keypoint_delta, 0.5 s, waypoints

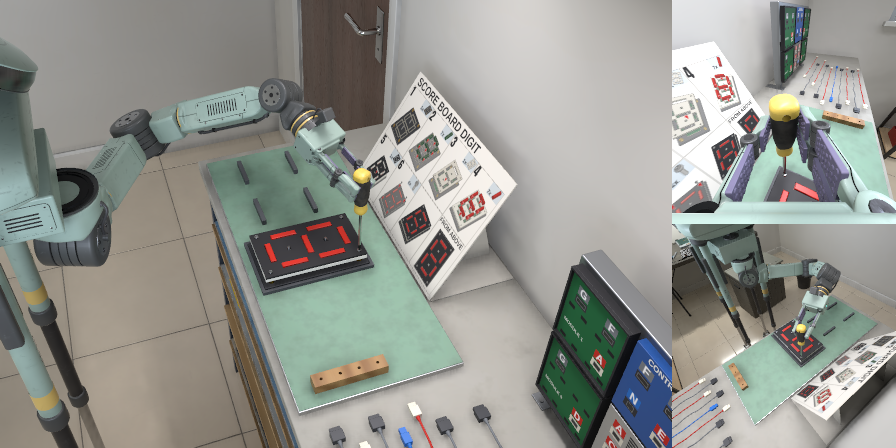R 45 896 1102, 63 36 -69, -74 0 -67, 33. Base. Camera 1115, 0 67 74, 100 0 0

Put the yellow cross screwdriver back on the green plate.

R515464480487524502500524514 B500500500
